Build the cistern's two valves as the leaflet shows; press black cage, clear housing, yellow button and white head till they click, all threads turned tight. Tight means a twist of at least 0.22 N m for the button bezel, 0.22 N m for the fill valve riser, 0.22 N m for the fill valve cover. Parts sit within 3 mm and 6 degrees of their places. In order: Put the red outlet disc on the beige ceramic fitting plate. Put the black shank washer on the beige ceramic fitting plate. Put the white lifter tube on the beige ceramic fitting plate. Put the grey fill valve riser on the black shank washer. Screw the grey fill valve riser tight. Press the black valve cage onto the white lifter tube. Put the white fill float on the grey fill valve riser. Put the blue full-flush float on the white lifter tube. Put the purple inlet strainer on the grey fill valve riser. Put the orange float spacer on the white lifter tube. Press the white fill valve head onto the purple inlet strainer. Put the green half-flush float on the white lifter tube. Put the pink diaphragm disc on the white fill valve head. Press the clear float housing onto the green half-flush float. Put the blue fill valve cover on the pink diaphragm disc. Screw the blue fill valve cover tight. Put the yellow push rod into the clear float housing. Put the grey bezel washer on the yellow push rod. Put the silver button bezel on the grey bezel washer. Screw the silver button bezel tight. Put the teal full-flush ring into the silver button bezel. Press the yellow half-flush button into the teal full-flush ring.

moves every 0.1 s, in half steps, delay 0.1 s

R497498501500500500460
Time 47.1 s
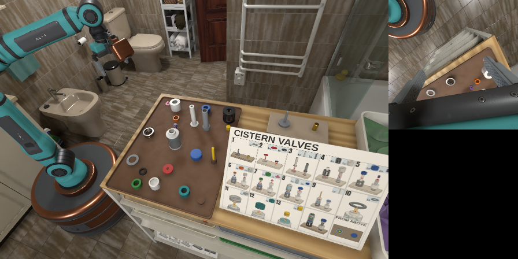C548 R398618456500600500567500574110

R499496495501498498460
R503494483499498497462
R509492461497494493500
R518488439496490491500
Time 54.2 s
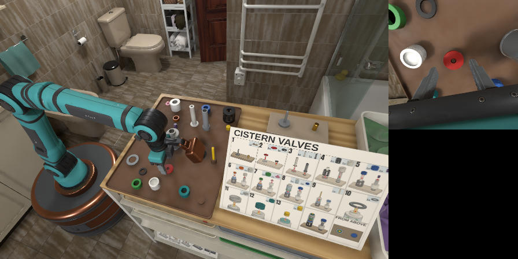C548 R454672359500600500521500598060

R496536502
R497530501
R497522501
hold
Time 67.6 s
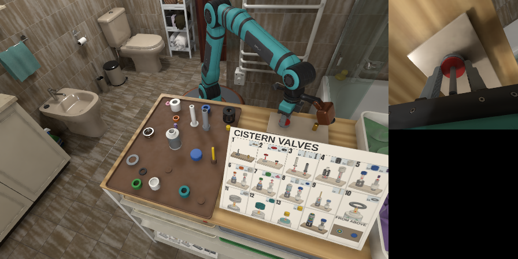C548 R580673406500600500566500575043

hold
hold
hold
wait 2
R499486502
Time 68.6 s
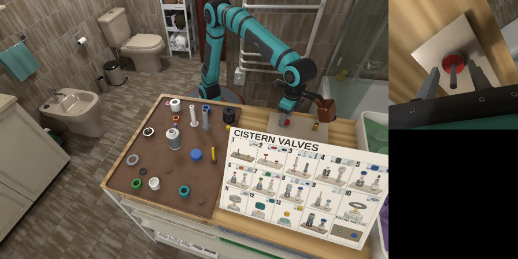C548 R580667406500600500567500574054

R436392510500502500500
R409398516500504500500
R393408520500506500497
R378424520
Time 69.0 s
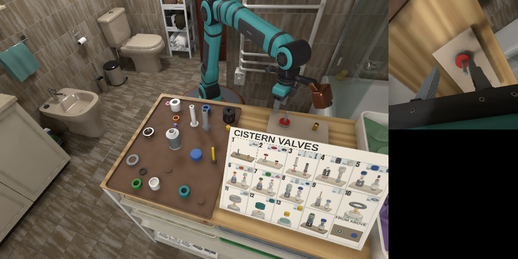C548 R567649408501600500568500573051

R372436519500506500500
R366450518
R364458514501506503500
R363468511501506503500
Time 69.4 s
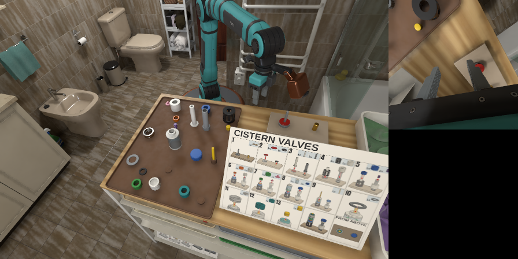C548 R545639411501600500570499571051

R363474507501506503500
R362482504500506500500
R364488498500506500500
R365494492499506502500
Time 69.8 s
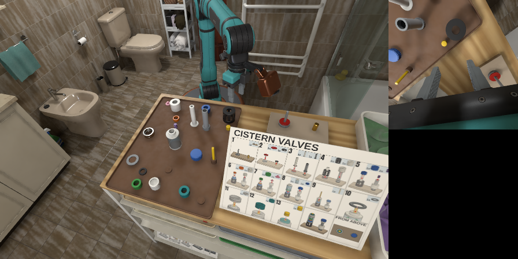C548 R522636411501600500573499568051

R367498485501506503500
R369502477501506503500
R370506471499506502500
R374512464499506502500
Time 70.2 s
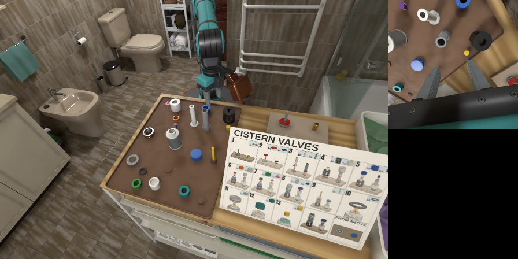C548 R499636407501600500575499566051

R376516458499506502500
R378520450501506503500
R381524445501506503500
R384530440499506502500
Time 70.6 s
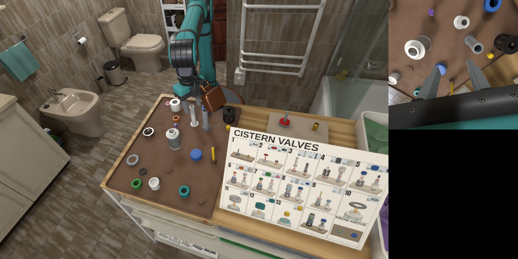C548 R479639399501600500578499563051

R386532437499506502500
R388538433499506502500
R393542429499506502500
R396548424499506502500
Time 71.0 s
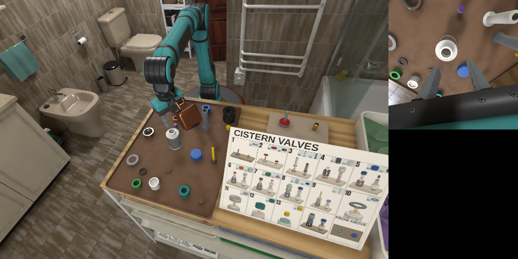C548 R460645387501600500580499560051

R400552422500506500500
R402560423500506500500
R406566423500506500500
R411570426
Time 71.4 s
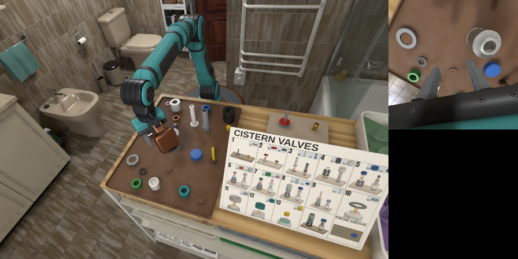C548 R443656373501600500582499557051

R419574428499504502500
R430572437499504502500
R445564451
R463546468499502502500
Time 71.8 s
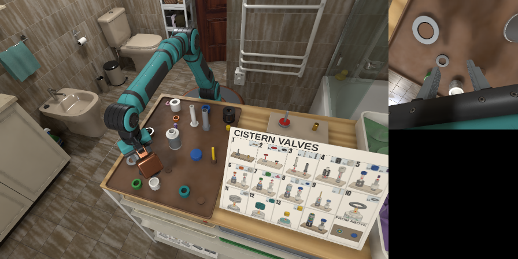C548 R430668361501600500583499555051

R476530481
R489514491
hold
hold
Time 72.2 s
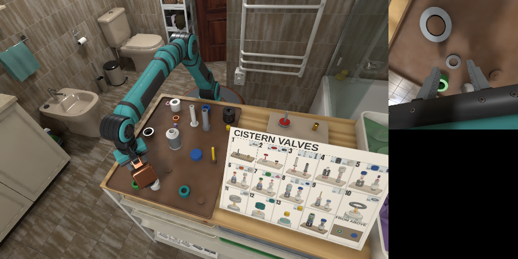C548 R427673359501600500584499555051

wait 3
R503496502
R506496501
hold
hold
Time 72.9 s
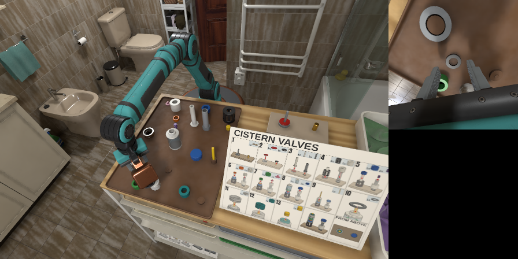C548 R427673359501600500584500555051

hold
R501508503
R501518503
R501532503
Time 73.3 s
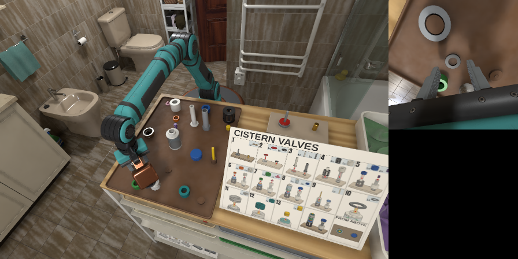C548 R427674359501600500584500555051

R501536503
R501532503
R502522504
hold
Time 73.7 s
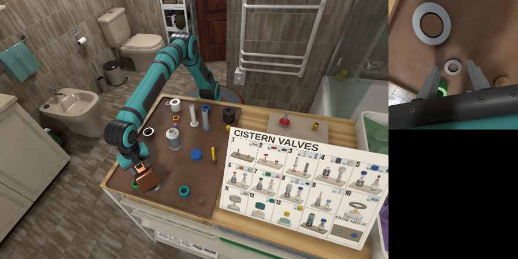C548 R427680359501600500584499555051

hold
hold
R502498501500500500471
hold
hold
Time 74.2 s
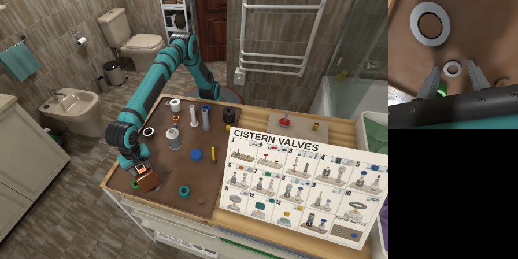C548 R427680359500600500584500555034

hold
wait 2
R502486501
R502470501
R503442502
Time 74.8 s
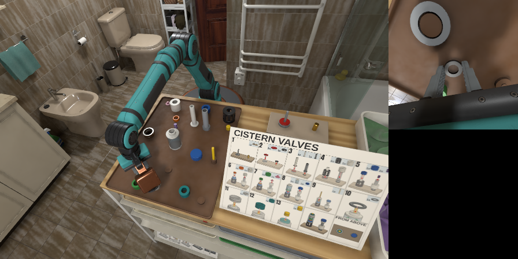C548 R427679359501600500584499555033

R507416504
R519392507
R534378509
R556376512500498500500
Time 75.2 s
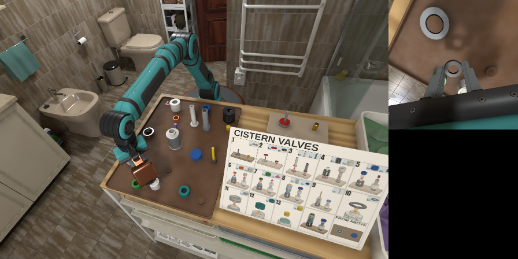C548 R430663359501600500584500555033

R574382516
R594396522500496500500
R608408523500496500500
R617422523500494500500
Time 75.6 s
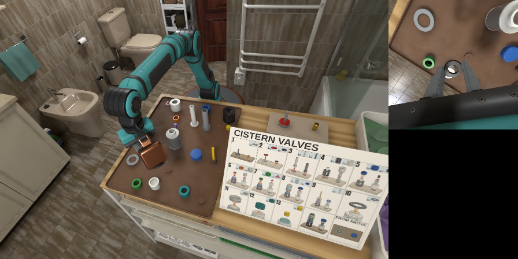C548 R444645362500600500583500556033

R623430525
R627442525500494500500
R631448527
R633458526500494500500
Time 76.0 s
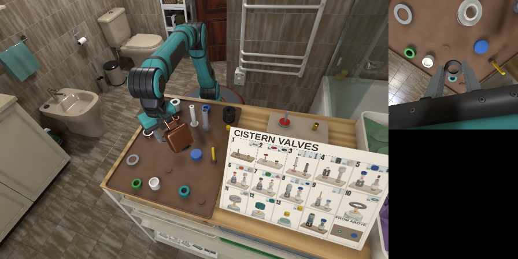C548 R465635366500600500581500559033

R635464527501494498500
R637470528501494498500
R637474528501494498500
R639478529500494500500
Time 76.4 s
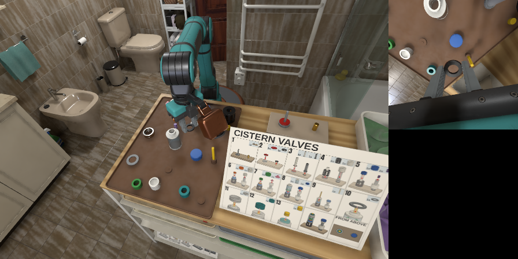C548 R485630370500600500579500561033

R640484528500494500500
R640490528498494499500
R638492527
R637498528499494497500
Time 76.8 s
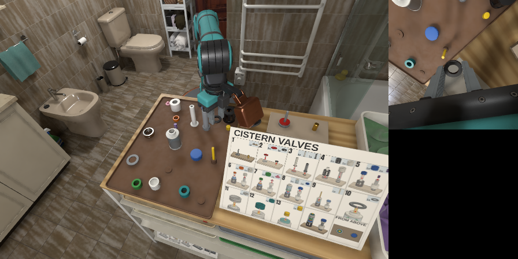C548 R508628375499600500577501564033

R637502528501494498500
R639506529501494498500
R639508529500494500500
R637514528
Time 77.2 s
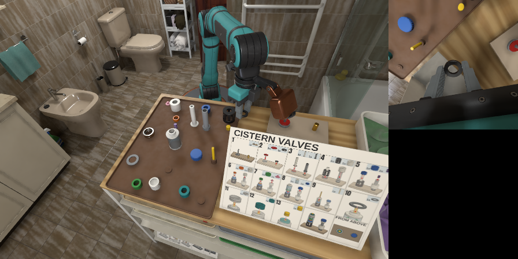C548 R535629380499600500574500567033

R635518527501494498500
R635522527499494497500
R633526526499494497500
R633532526498494499500
